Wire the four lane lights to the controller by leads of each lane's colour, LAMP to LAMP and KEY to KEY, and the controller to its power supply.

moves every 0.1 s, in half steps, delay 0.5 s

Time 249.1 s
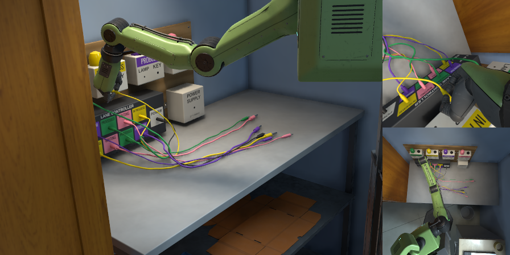C521 R434602604499567574450564441000t518535607i519557608m507544565r490542557e510568562

R496500501
R496500501
R497500503
hold
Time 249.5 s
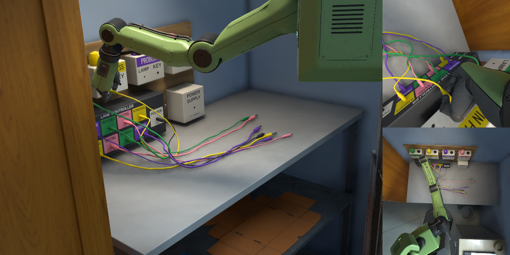C521 R432602606499567574449563442000t518535607i519557608m507544565r490542557e509565563

hold
hold
R499498498
R496496498
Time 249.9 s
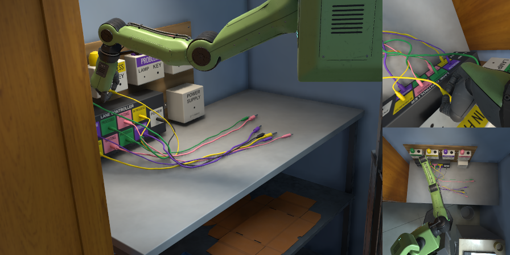C521 R431602606499567574449563441000t518535607i519557608m507544565r490542557e508564563

R495492497498500501500
hold
R497496497
hold
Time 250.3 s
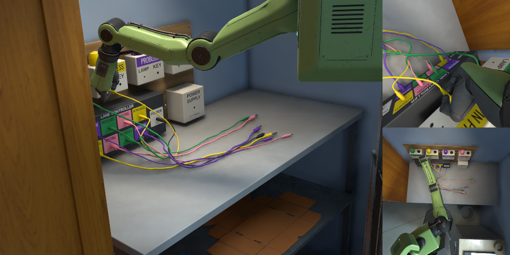C521 R431602607499567574449563441000t518535607i519557608m507544565r490542557e508564563

R500500500
hold
hold
hold
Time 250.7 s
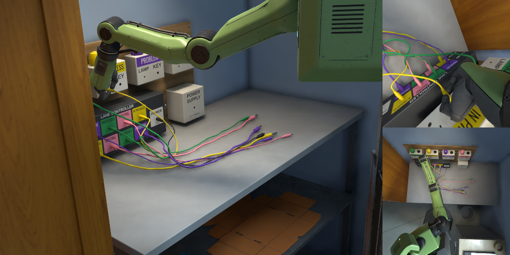C521 R431601606499568574449563441000t518535607i519557608m507544565r490542557e507563563

Rt501505498i501495497m500500501r500500501
Rt501509496i501491495
R498500501t502512494i502488493m500501500r500501500
R497500503m500501498r500501499
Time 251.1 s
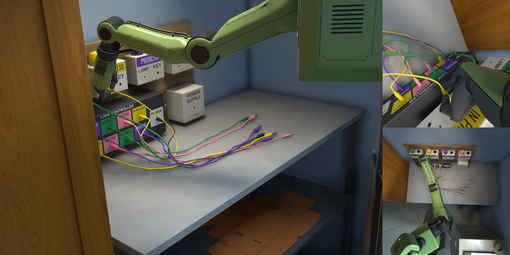C521 R430601606499568574449563441000t518535607i519557608m507544565r490542557e507563563

R495498504r500501498
R495498504
R495498504t501515491i503486491
R494500505t501517489i504484489m500500499
Rt501520488i504482488
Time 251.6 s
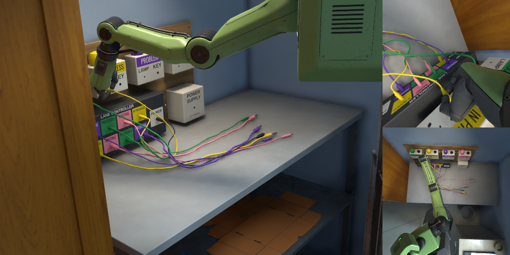C521 R430601606499568574449563441000t518535607i518556608m507544565r490542558e507563563

Rt501522486i504480486
Rt502524484i505479484
Rt502525482i506478482
hold
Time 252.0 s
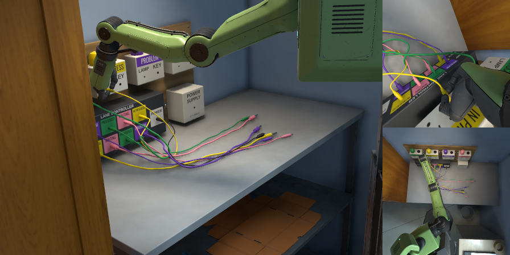C521 R430601606499568573449563441001t519535607i519556608m507545563r490543556e507561563

hold
R498498504501498502500
R497498505503496503500
R495500504504494505500
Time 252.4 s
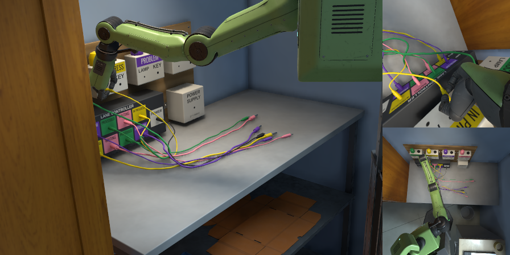C521 R429601607498568573449563441000t520535607i519556608m507545563r490543556e506561563

R494500505505494506500
R492498506507494505500
R492498506507494505500
R492500506505494503500t500525481i505479485
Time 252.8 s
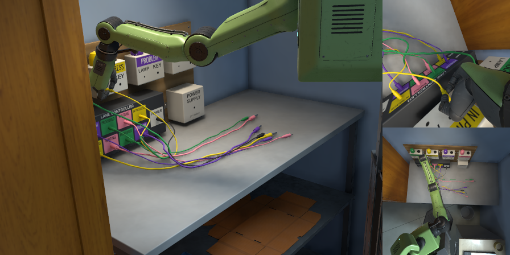C521 R429601607498567574449563441000t520535608i519556608m507545563r490543556e506561563

R491498508505494503500
R488498510504496505500
R488502510
R489506512
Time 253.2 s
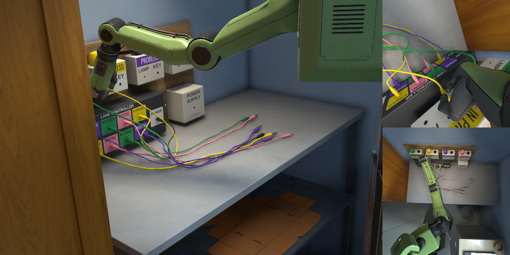C521 R429601607493565576450564441000t521535608i519556607m507545563r490543556e508564563

R486506514500498500500
R484506516
R483506517
Rt501519488i503484490
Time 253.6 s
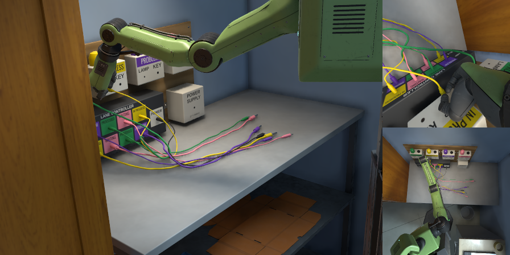C521 R428600607488562577450564441000t520536607i519555607m507545563r490543556e509565563

Rt501518489i503485491
Rt501519488i503484490
Rt502520487i504483489
Ri504483488m500500501
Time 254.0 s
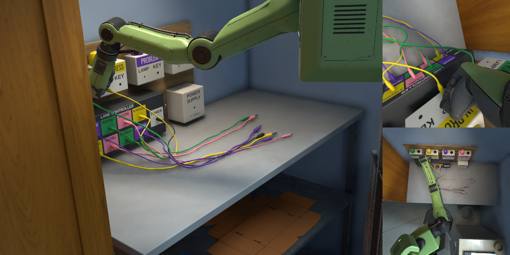C521 R426599609487562578450564441000t520541603i520550604m507545563r490543556e508563563

Rt500513492i502489493m500499503r500499502
Rt499500500i500503500m500499507r500499504
Rt498489502i498513502m499500507r500497509
Rt498487503i498514503m499500505r500498507
Rt499487503m500500506r500499506
Rt500494501m500499504r500499505
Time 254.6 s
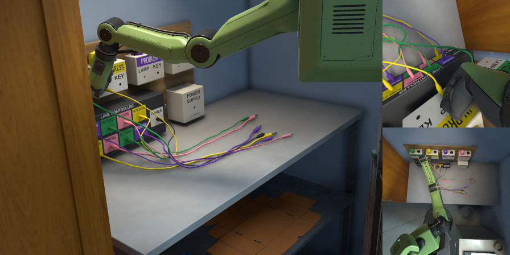C521 R425599608487562578450564441000t520541604i520550605m507545563r490543556e507562563

Rt500499499r500500506
R499508511t500501499m500500501r500500507
R505510509i500499500r500500508
R509510505t500501500r500500508
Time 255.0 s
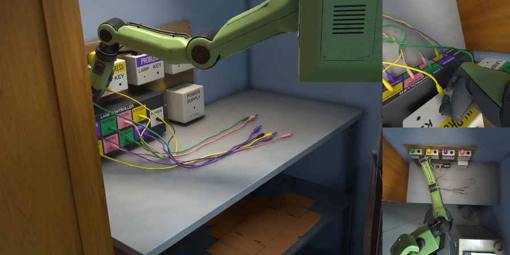C521 R425600608487562578451564441003t518534606i518560607m506544570r490541560e507563563

R513510500r500500508
R515506496499504498500
R518502490r500500502
R518500485r500500496
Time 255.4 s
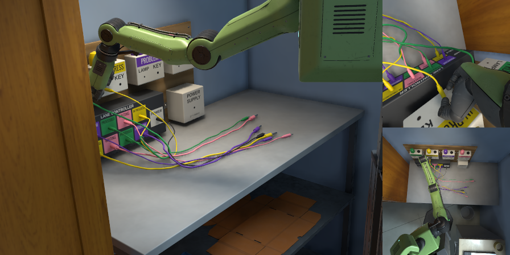C521 R426599608486561578451564441010t518529606i518565608m506543574r490541563e508563563

R517500483r500500495
R517502486r500500495
R512502493
R506502498499502498500
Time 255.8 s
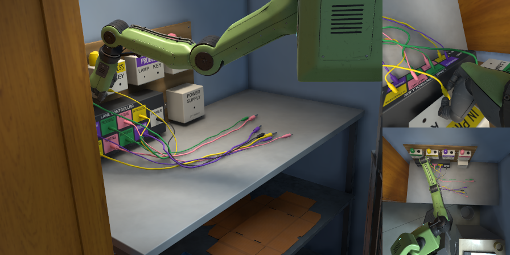C521 R428601608488562578450564442009t518530606i518564608m506544574r490540571e510567563

hold
hold
Rt500504500i500496500
Rt500505500i500495500
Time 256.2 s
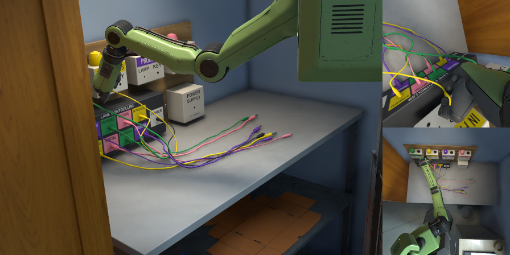C521 R432601605488562578450564442008t518530606i518564608m506544574r490540567e513572562

R501500502i501495500
Ri501495500
R500500500i501495500
Rt500501500i500495500
Rt500502500i500495499
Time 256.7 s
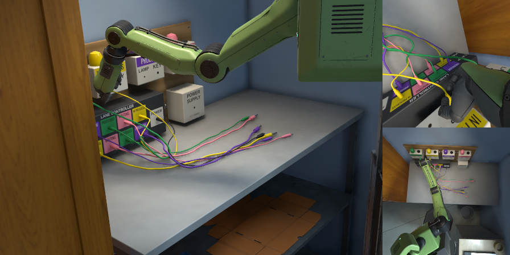C521 R432601604489562578450564442008t518530606i518564608m506544574r490540566e513572562

Rt500503500i500495499
Rt500499500i500499499
Rt501506496i502492495m500500499r500500499
Rt502514492i503486491m500500497r500500497
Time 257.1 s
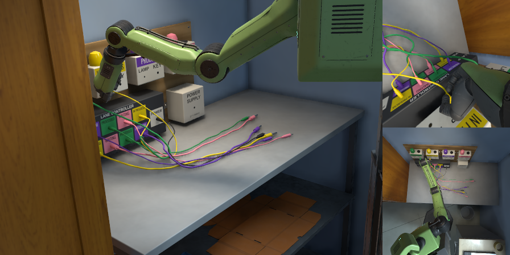C521 R433601605489562578450564442000t518535606i519557608m506544574r490540566e513572562

Rt503519488i504482487
Rt502517490i503484489m500500497r500500497
Rt501512494i502488493m500500497r500500497
Rt501508496i502492495m500500497
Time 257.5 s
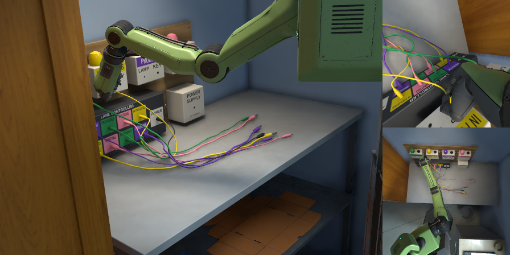C521 R432601605489562578450564442000t517536607i519554609m506544574r490540566e513572562

Rm500500497r500500497
Rt501509495i502491494m500500497r500500497
Rt501508496i502491495m500500497
Rt501510495i502490494m500500497r500501497
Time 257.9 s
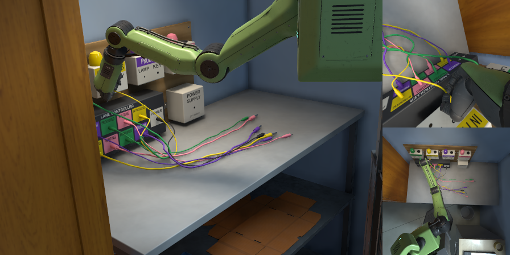C521 R433602605490562578450564442000t518537606i519552608m507544571r490540563e513572562

R496498501t501512494i502488493m500500497
R494498502t502514492i503487491
R491498505t502516491i503485490m500501498r500501499
R490498506t502517489i503484488
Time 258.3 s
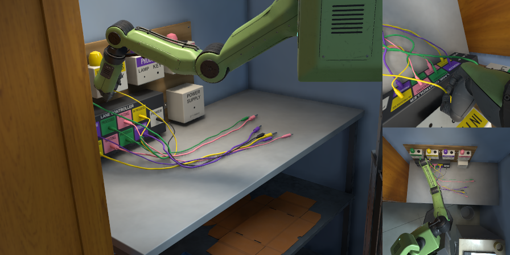C521 R433601605489562578450564442000t518537606i519552608m507544567r490541559e513572562

R488498507t502518489i504483488r499502499
R486498512
R485498513t502518490
R483498514
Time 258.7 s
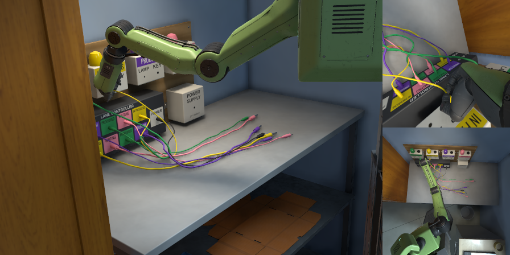C521 R433601605490562578450564442000t518537606i520552608m507544564r490541557e513572562

hold
hold
hold
hold
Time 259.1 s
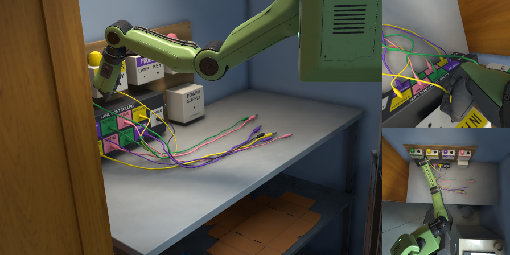C521 R432601605490562577450564442000t518537605i519552607m507545563r489543555e512571562

R493496504t501515492i503486491m500500501r500499501
R498496501t500505498i501497496m500499505r501498504
R498498501t500494501i499510500m500499510r501499507
R499496498t499490502i498515500m500500507r501498509
R500488487t499488503i498515501m500500503r500498507
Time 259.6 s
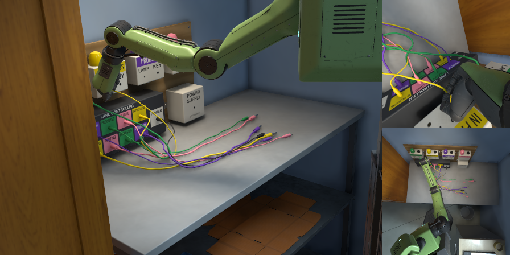C521 R431602606490562578450564442000t518537605i519552607m507545563r489544555e511570562

R500482472497498500500t499492502i498509501m499500502
R495476460496498501500t500497500i500502501m499500503
R490476454494498502500t500500499i500499500
R488478458494498502500m500500502
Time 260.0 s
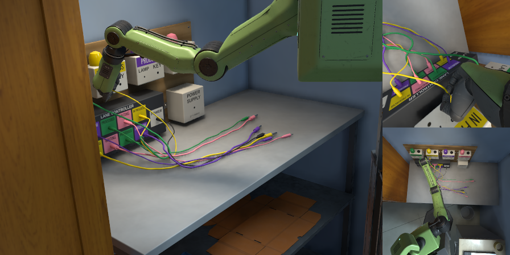C521 R431601606489562578450564442000t518537605i519554607m507544567r490542559e512571562

R489482465496496501500
R492490481497498500500
R496496493
hold
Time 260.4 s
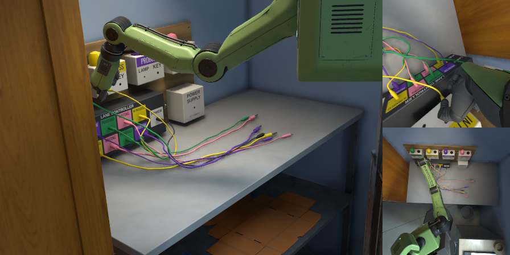C521 R431598601488563576450563440015t517526607i517568608m506544572r490540566e511571560

hold
R515500503497514503500t500504500i500495500
R532500507491528505500
R546498511488540507500t500504500i500495500
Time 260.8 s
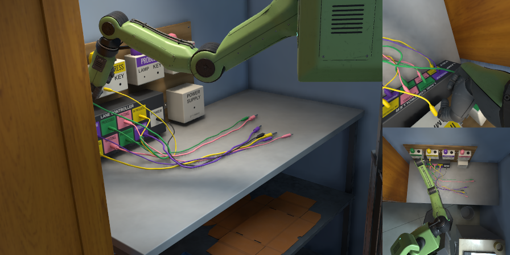C521 R429594594486565574451560437014t517526606i517568608m506543574r490540566e509570557

R553496513486546509500i500495500
R558498514486552509500t500502500
R564498514485556510500t500502500i500496500
R567498514486558512500t500503500
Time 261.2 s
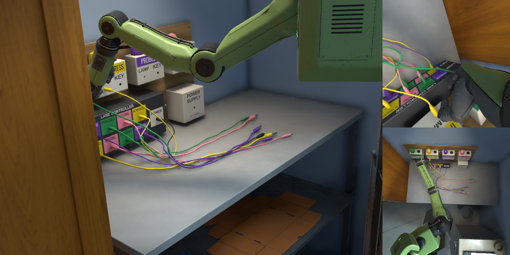C521 R429594593486566574450560437014t517527606i517567608m506543574r490540566e510571557

R568498516487558513500t500503500
R565498516490556513500t501503498i501495498m500500499r500501499
R561496514490554513500t500501500i500500499m500500501r500501500
R557496512492548512500t501502498i501497498m500500499
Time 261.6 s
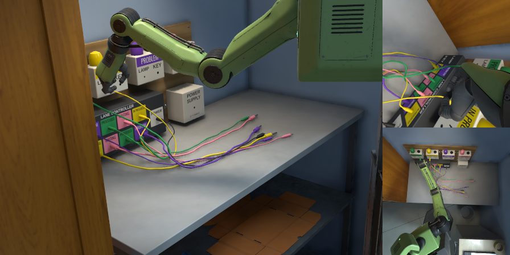C521 R441594596507573568427550454006t517531607i518561608m506543574r490540566e515576561

R550498510496542511500t500500501i500502501m500500501r500500501
R540500508498534510500
R532498507498526507500
R517498504498514504500
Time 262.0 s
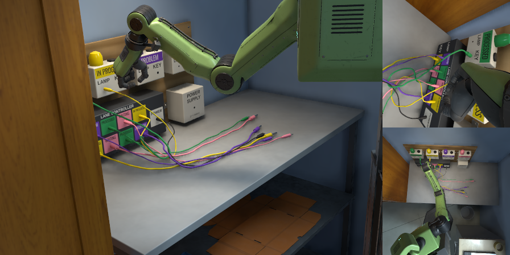C521 R456594598525580554409539485001t517535606i518558608m506543574r490540566e524582566

hold
R500500500
hold
R500500500500500500500 B500500499
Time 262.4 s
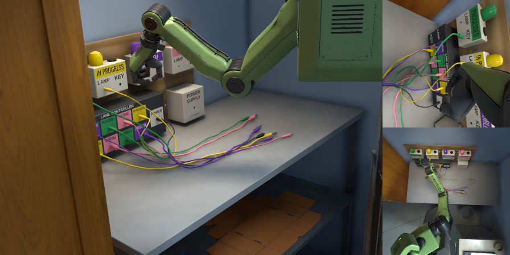C521 R467594600533585541406530512000t518536606i519558608m506543574r490541566e531586570

B500500490
R500500500 B500500474
R501500502 B500500456
B500500442
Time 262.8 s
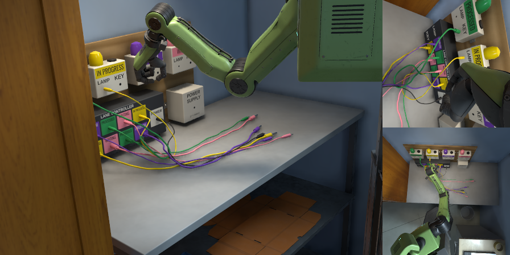C521 R469593600534586539406529518000t518535606i519559608m506543575r490540566e533586571

R504500502 B500500435
B500500434
B500500441
R499498498500500500500 B500500452
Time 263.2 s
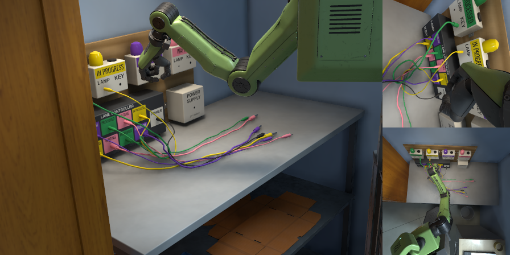C521 R472593604535586538407529521000t518535606i519559608m506543575r490540566e536586573

B500500468
R497500500 B500500486
R496500498
hold
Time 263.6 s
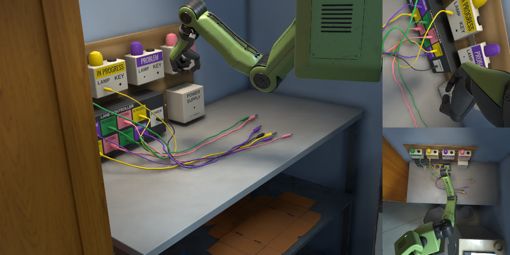C521 R499594625542586530413529540000t518535606i519559608m506543575r490540566e552586581

hold
hold
hold
hold
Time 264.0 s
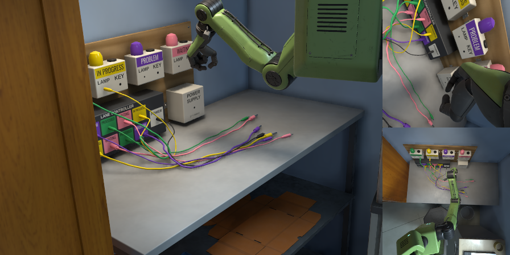C521 R510593631544586526416529547000t518535606i519559608m506543575r490540566e562586584

hold
R508512509501514504500
R518526519501528510500
R526538528502538514500
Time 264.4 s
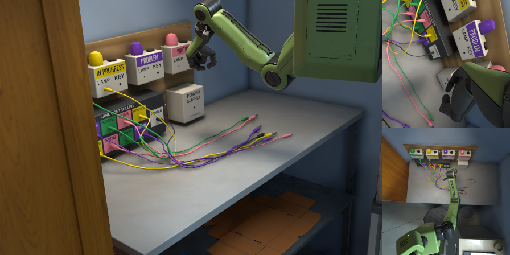C521 R509593631544586526416529546000t518535606i519559608m506543575r490540566e561586584

R530542532504542517500
R534548537504548520500
R536552540504552523500
R538554542506554526500
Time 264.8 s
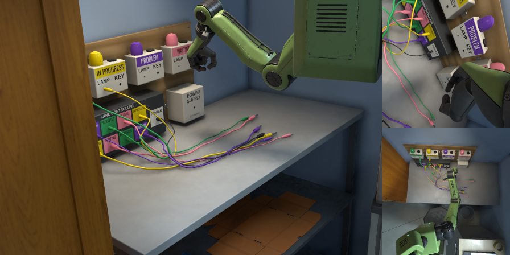C521 R510595632544587524419527552000t518535606i519559608m506543575r490540566e562586584

R539554540508552528500
R539554540508552528500
R539554540506550529500
R538554542507550530500
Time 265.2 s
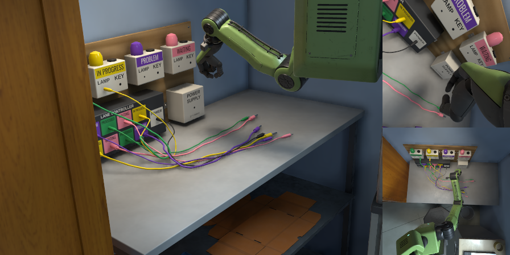C521 R517605639538592512437516576000t518535606i519559608m506543575r490540566e571588586

R538554542509548532500
R539554540508548535500
R540556542508546535500
R540556542507546536500
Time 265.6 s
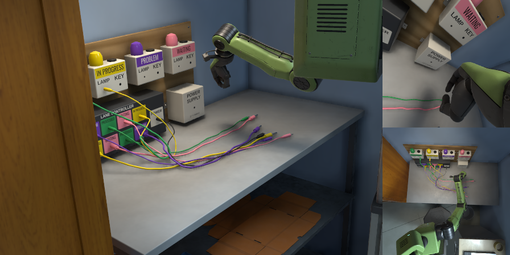C521 R524617647521598504469503595000t518535606i519559608m506543575r490540566e582589587

R540556542505546537500
R539552540505542537500
R538550539505540535500
R535544536504536533500
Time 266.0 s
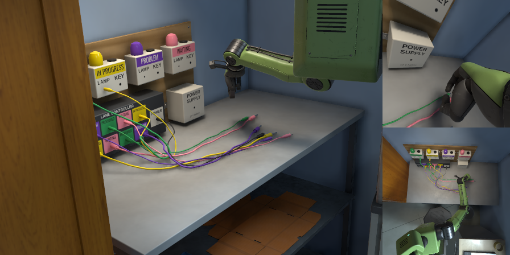C521 R531629656499600505504495600000t518535606i519559608m506543575r490540566e592590588

R531540531503532529500
R525532523502526524500
R520524517501518517500
R513512510501510510500
